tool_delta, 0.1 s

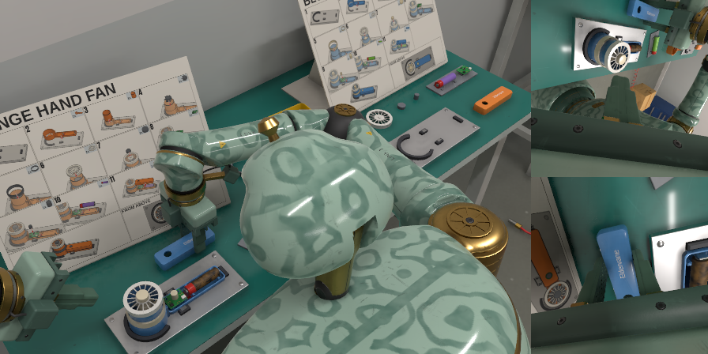R -132 826 679, 0 100 0, 64 0 -77, 33. L -251 691 461, 54 70 46, 54 -71 44, 0. Base. Camera 848, 0 70 71, 100 0 0

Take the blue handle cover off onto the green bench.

R501500503500500500514 L500500501500500500501 B500500500
